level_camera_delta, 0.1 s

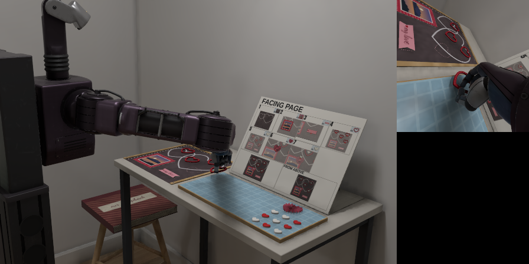R 71 527 1353, 0 100 0, 17 0 98, 0, tips 15 31 90, 16 45 91, 5 37 55, -8 35 48, -18 34 44. Base. Camera 564, 0 27 96, 100 -1 0

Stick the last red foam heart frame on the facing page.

R468503537500500500501t500503499i500497498m500500500r500500500l500500500 B500500500
